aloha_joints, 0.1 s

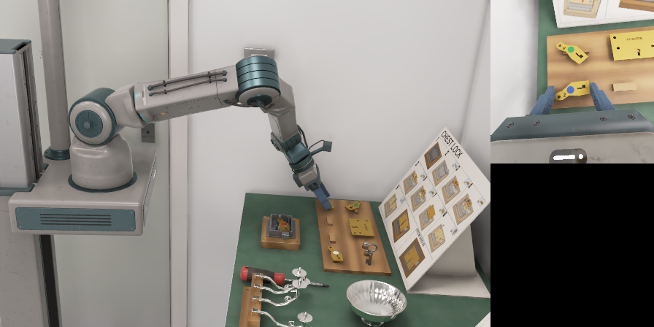R joints 13 70 50 102 -119 52 -70, 656 182 32, 57 -6 -82, -9 -100 1, 63. Torso joints 578. Base. Camera 328 -1328 779, 6 92 -39, 100 -4 4
[0.231, 1.215, 0.873, 1.774, -2.073, 0.911, -1.225, 0.57, 0.578, 0.000, 0.000, 0.000]

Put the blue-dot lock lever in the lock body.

[0.232, 1.214, 0.872, 1.774, -2.073, 0.910, -1.225, 0.48, 0.578, 0.000, 0.000, 0.000]
